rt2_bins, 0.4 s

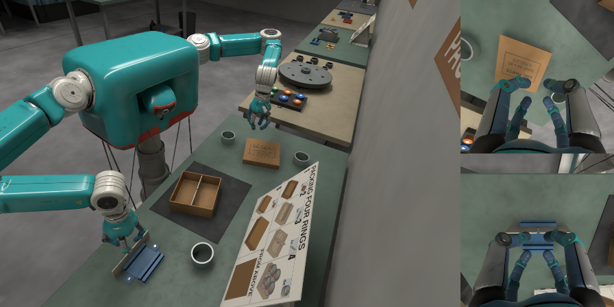R 347 -375 98, 0 0 -100, 59 81 0, 32, tips 0 -23 123, 23 0 123, 0 23 123, -23 0 123. L 380 258 182, 0 0 -100, 0 -100 0, 32, tips 0 22 123, 23 0 123, 0 -23 123, -23 0 123. Base. Camera 751 -544 766, -39 65 -65, 81 58 9

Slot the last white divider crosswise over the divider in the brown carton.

0 130 130 88 128 128 128 190 128 128 128 128 128 128 128 128 128 128 128 128 128 128 128 128 128 128 191 128 128 128 128 128 128 128 128 128 128 128 128 128 128 128
